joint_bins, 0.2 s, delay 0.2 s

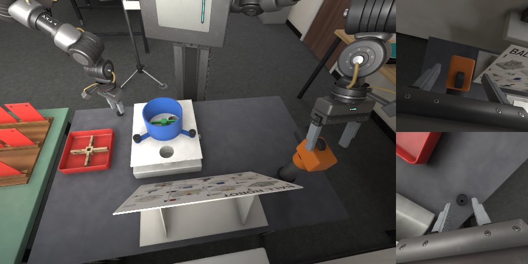R joints 99 34 -125 125 -61 -11 17, 405 -250 48, 0 0 -100, -37 -93 0, 42. L joints 129 51 -130 93 -68 3 -33, 605 477 287, 39 13 -91, 30 -95 -1, 88. Torso joints 714. Base. Camera 906 170 667, -58 -5 -81, -16 99 5

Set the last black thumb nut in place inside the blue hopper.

122 127 127 124 130 124 125 97 125 130 128 129 131 126 129 204 128 128 128 128
